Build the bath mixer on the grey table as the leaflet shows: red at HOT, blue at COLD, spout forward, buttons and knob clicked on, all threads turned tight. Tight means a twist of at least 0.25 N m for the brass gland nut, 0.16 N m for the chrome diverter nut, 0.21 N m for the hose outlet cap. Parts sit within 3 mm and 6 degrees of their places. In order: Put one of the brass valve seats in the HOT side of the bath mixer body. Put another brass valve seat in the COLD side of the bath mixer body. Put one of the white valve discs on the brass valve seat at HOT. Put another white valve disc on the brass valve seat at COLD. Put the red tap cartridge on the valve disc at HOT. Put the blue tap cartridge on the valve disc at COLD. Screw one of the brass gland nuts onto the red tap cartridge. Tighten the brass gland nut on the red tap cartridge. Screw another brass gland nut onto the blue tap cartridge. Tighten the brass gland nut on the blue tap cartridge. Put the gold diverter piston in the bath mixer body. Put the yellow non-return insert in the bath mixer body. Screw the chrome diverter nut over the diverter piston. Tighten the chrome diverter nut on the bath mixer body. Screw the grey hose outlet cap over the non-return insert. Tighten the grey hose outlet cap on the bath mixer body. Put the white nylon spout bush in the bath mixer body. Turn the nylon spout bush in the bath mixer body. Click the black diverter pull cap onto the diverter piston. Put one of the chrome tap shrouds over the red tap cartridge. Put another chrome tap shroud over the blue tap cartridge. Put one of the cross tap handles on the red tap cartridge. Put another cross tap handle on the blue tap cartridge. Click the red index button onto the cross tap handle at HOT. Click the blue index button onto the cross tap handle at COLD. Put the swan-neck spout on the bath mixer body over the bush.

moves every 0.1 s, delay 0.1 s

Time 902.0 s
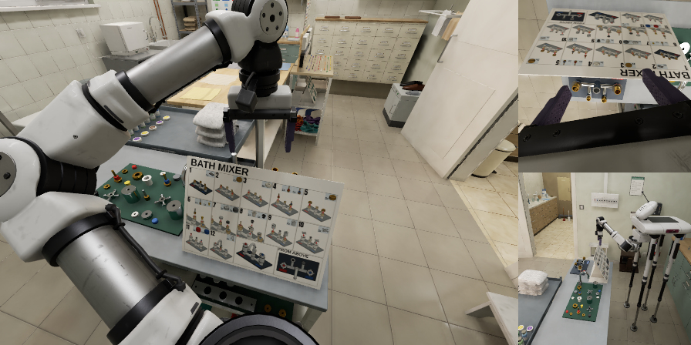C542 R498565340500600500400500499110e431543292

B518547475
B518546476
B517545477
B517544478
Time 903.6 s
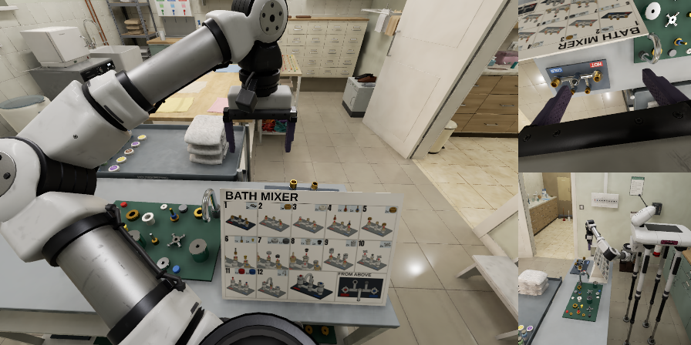C542 R498565340500600500400500499110e431543292

B507518491
B506516492
B505513493
B504511494
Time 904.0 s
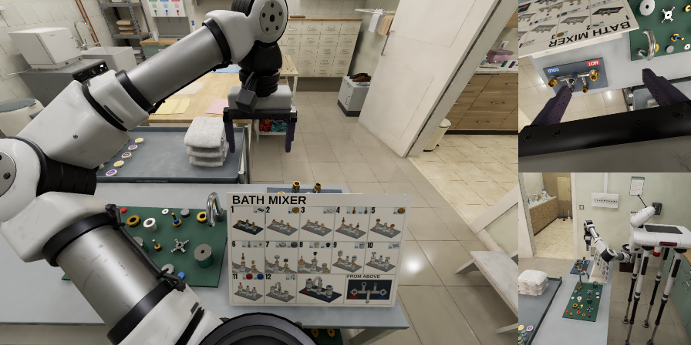C542 R498565340500600500400500499110e431543292

B503508495
B502506497
hold
hold
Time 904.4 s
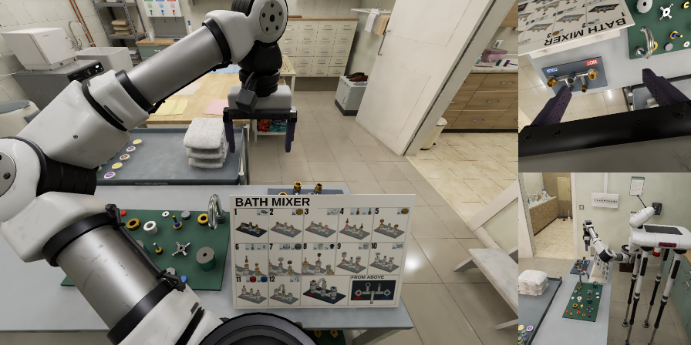C542 R498565340500600500400500499110e431543292

hold
hold
hold
R489504498
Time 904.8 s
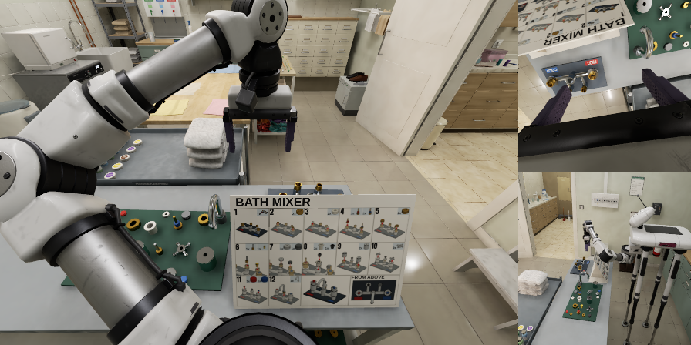C542 R498565340500600500400500499110e431543292

R477509496500499500500e486501479
R459515493500496500500e477502462
R447517490500492500500e473506453
R438519488500489500500e474505445
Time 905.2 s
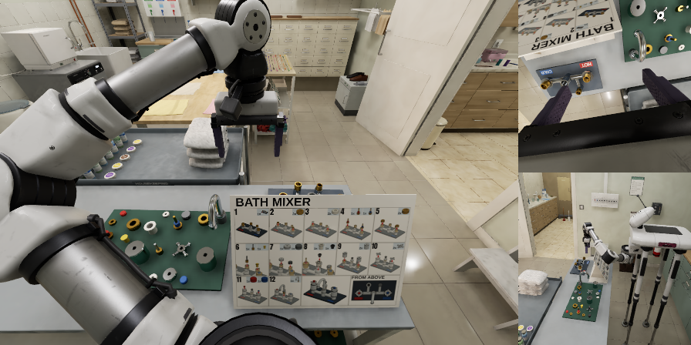C542 R490568339500600500400500497110e426543285

R436519488500486500500e477506445
R435519488500485500500e481512450
R436518488500484500500e486509451
R435519488500484501500e492502451
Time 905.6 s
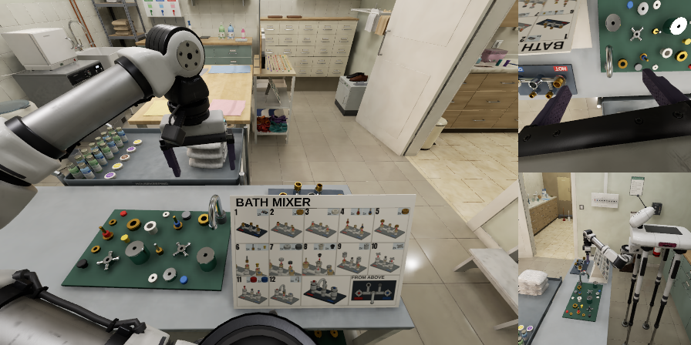C542 R464576334501600500402501479110e416547263

R435518488500484501500e494504457
R435519488500485500500e494513465
R435519488500485500500e495515470
R435519488500485501500e497512474
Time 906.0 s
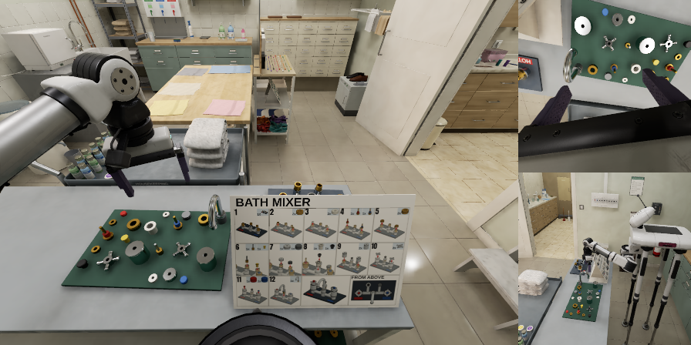C542 R438584329501600500409501458110e413551246

R436519488500485501500e502499475
R437520489500487501500e503497479
R441520489500491501500
R455520492500495501500
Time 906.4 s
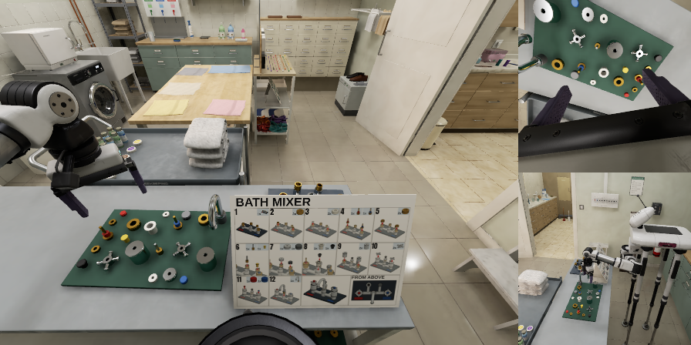C542 R412592323501600500420500441110e413552236

R470517495
R486510499
R495504500
R500500500500500500500
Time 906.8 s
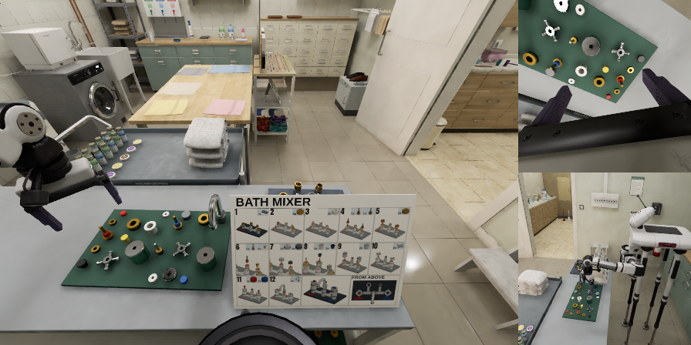C542 R398598321500600500422500437110e412556233

hold
hold
R500500501
R499499501500500500460
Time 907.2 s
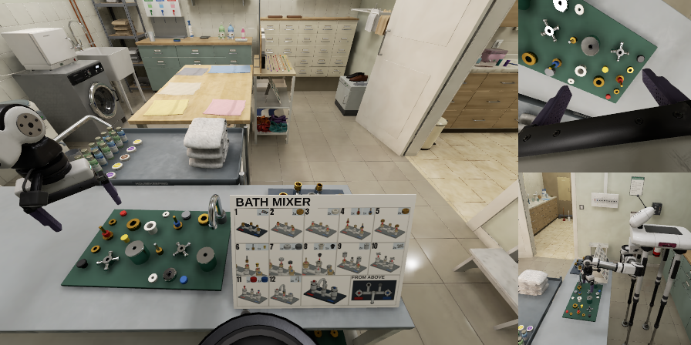C542 R398598321500600500422500437110e412556233

R496496501500500500460
R490494501500497500460
R482502503500487500500
R476514504500475500500
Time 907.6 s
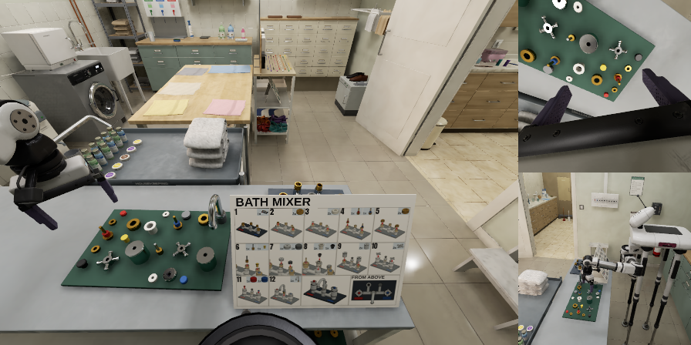C542 R395597321500600500424500435103e412556234

R473522504500464500460
R474523503500458500460
R475522504500456501467
R475522504500455501500
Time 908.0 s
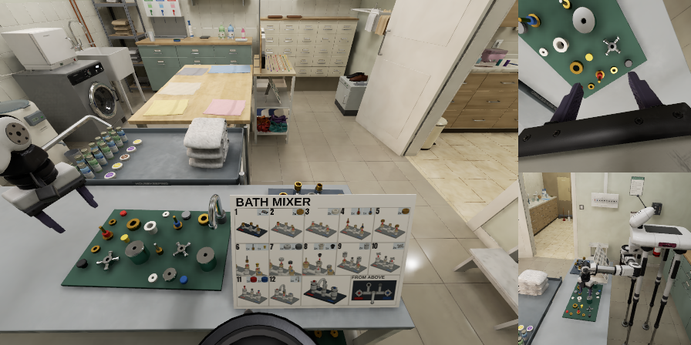C542 R385605322500600500466500406070e412558237

R476524503500455500500
R478526503500456500500
R482534502500461500500
R486540502500468500500
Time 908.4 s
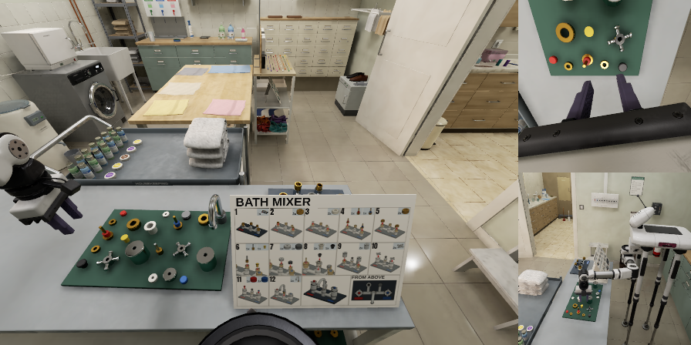C542 R376615324500600499527499404037e411561241

R492538501500481500500
R496530501
R499517500
hold
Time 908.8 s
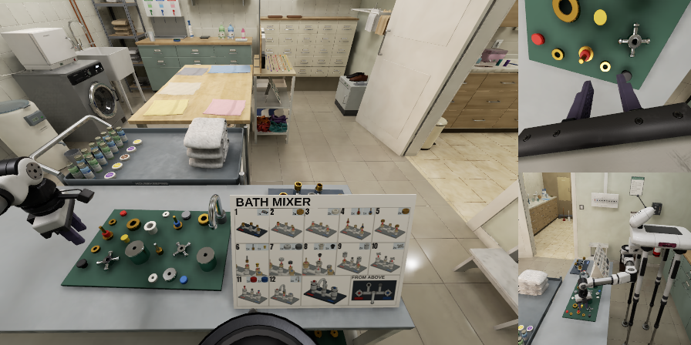C542 R373630324500600499549499413037e409567242

hold
hold
R500508500
R500517500
R500526499
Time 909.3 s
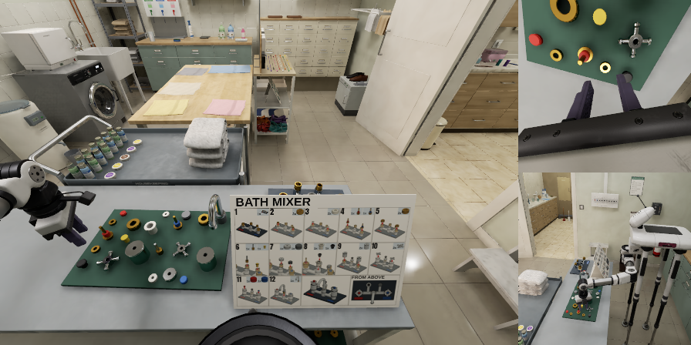C542 R373631324500600499548500412037e409568242

R500528500
R500527500
R500522500
R500517500
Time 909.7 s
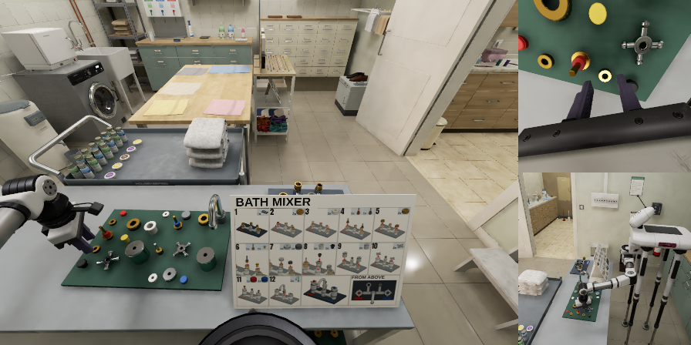C542 R373642324500600499548499412037e409574242

R500512500
R500507500
hold
hold
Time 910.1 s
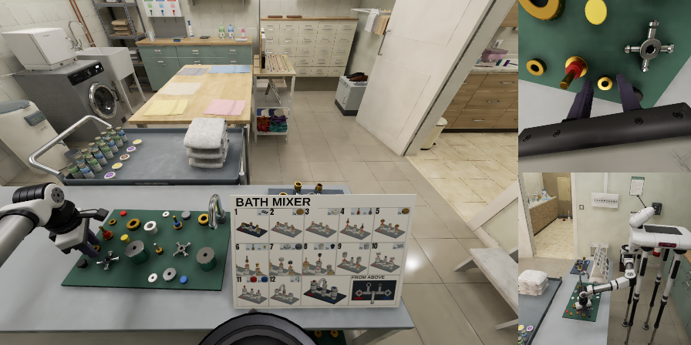C542 R373647324500600499548499412037e409576243

hold
R500500500500500500479
hold
hold
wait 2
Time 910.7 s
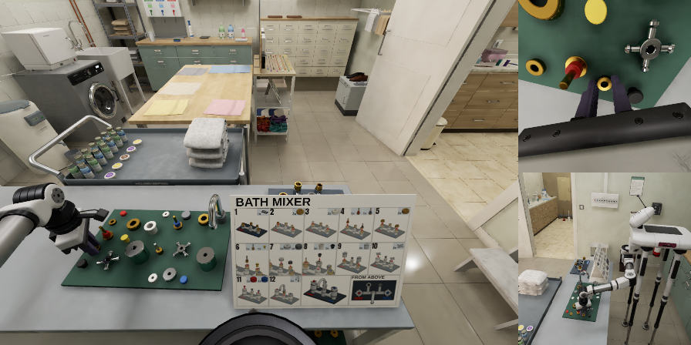C542 R373647324500600499548499412021e408576243

hold
R500496500
R500489500500500500494
R502476501
R506461503
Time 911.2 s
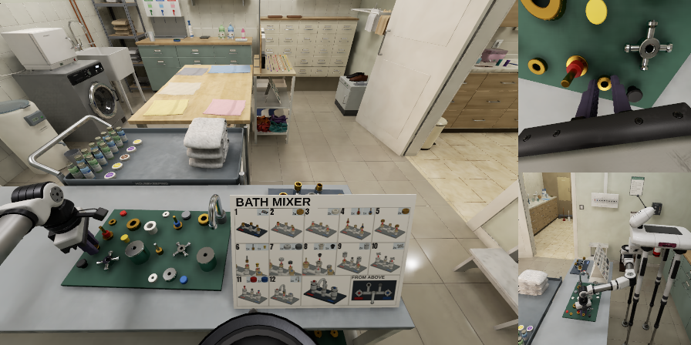C542 R373645324500600499548500412021e409575242

R515451509
R528449517
R541458525
R550471531
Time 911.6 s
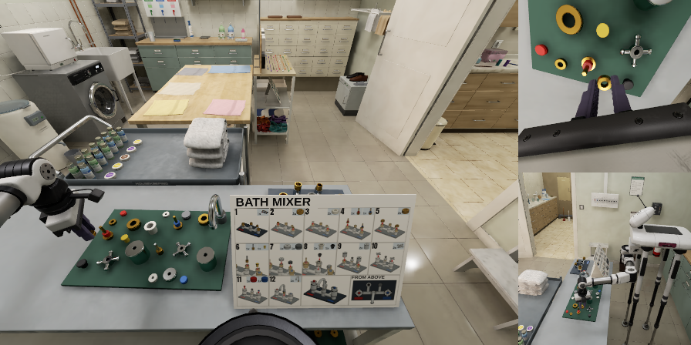C542 R379628328500600500548500412020e409566243

R556484535
R559493536
R560497535
R561500532
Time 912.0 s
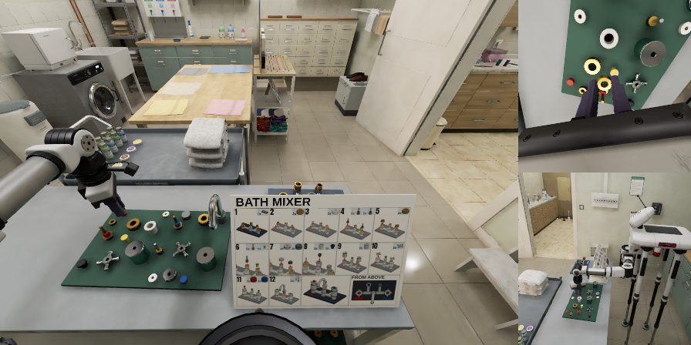C542 R400619341499600499548500412020e411560252

R562500530
R563500527
R564500525
R565500522500500499500
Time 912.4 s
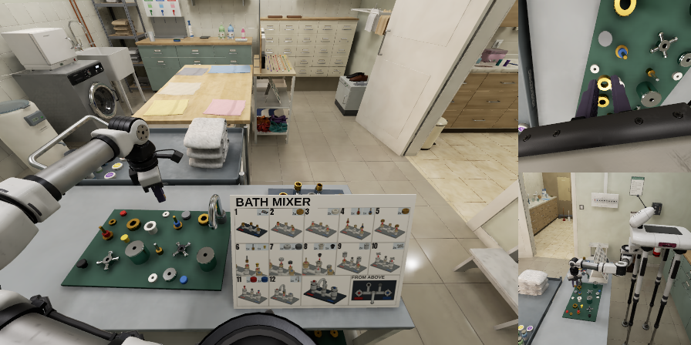C542 R425619354499600499548500413020e413558265

R566500519
R567500516
R568500513
R568500510
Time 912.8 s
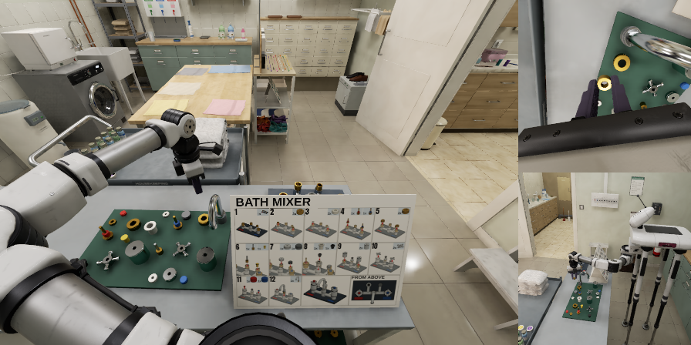C542 R452619362500600499549500413020e418557279

R568500507
R569500504
R569500501
R569500499
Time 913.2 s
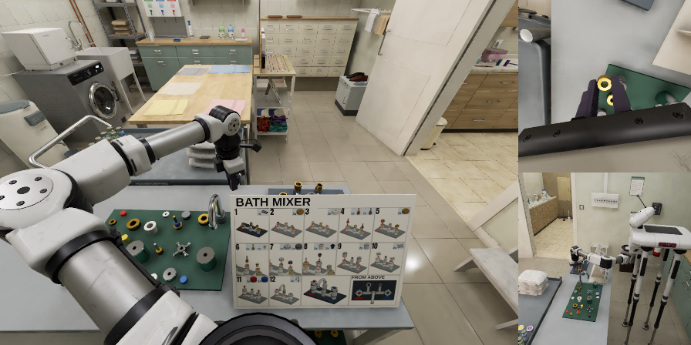C542 R479619365499600499549500413020e426554293

R568501499
R567503498
R558505498500500499500
R543507499
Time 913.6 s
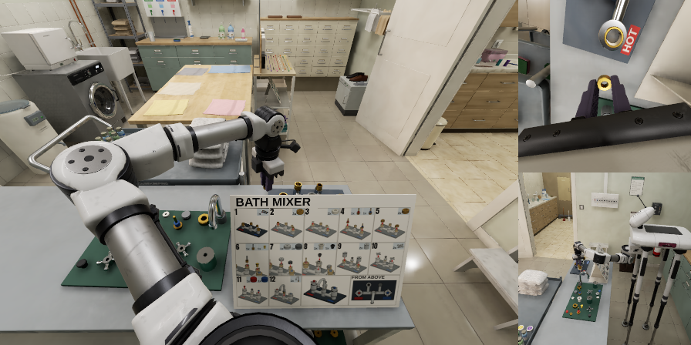C542 R507620365499600500549500413020e439553307

R524507500
R510504500
hold
hold
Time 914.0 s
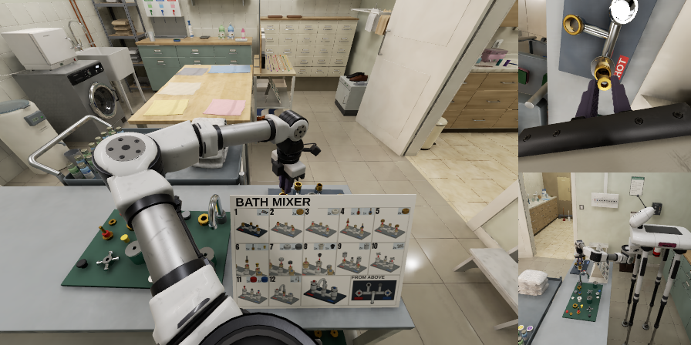C542 R519622365500600500548500413020e446554314

hold
R499504501
R498509502
R498511502500500501500
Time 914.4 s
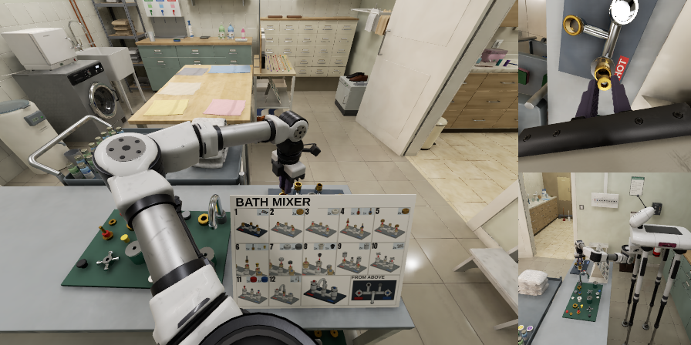C542 R519623365500600500548500413020e446554314

R498511501
R499511501
R499511501
R500509500
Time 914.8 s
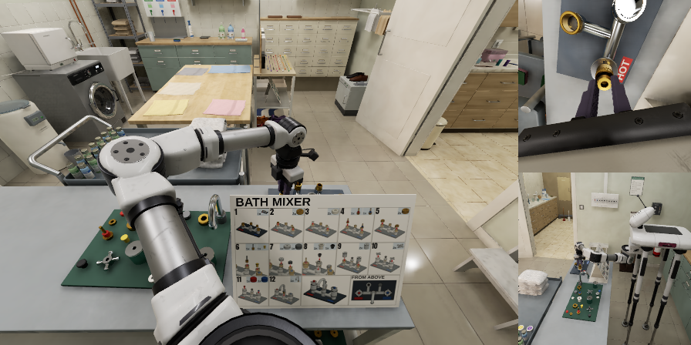C542 R518628366499600500548500413020e446556315

R500507500
R500504500
hold
hold
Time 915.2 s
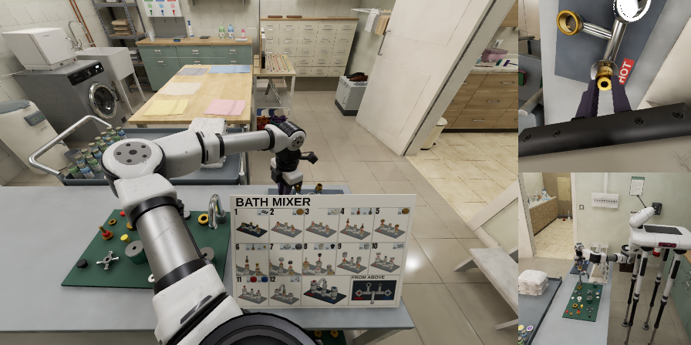C542 R518630366499600500548500413020e446558315

hold
R500500500500500500515
hold
hold
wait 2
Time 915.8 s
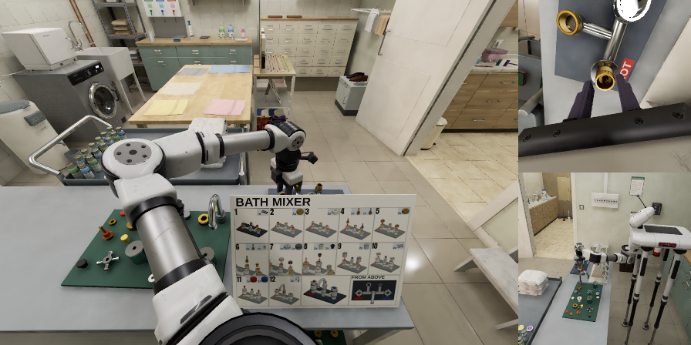C542 R518630366499600500548500413035e446558315

hold
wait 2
R498494500
R492488500
R475485500
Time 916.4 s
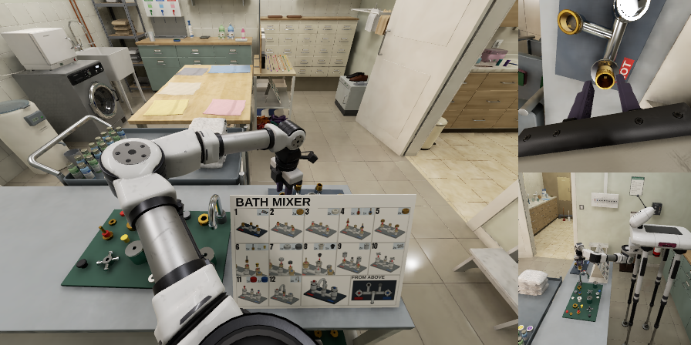C542 R518629366499600500548500413035e446557315

R458488501
R444492502
R438497502
R435499501
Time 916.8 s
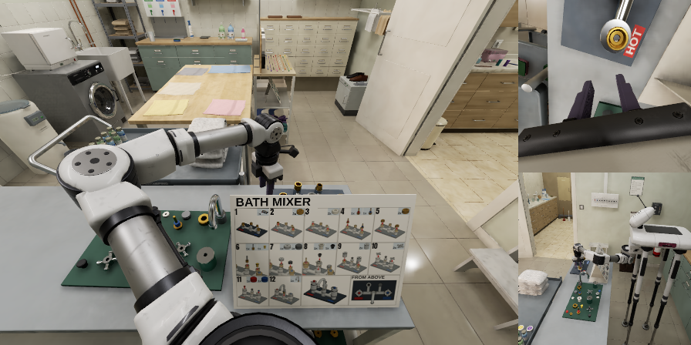C542 R500624366499600500549500413035e437555307

R435501501
R434501501
R434502500
R435501498
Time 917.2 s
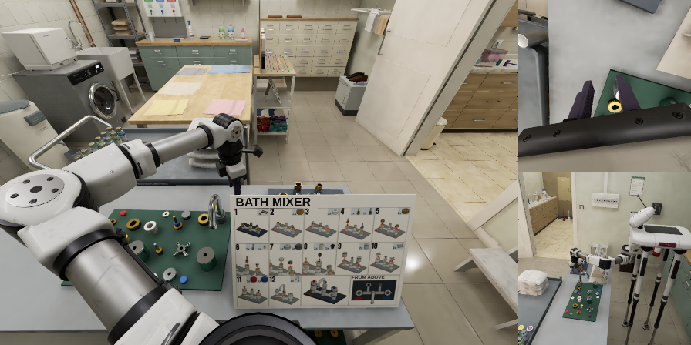C542 R474625366500600499548500413035e426557293

R435501496
R435501495
R435502494
R436502493
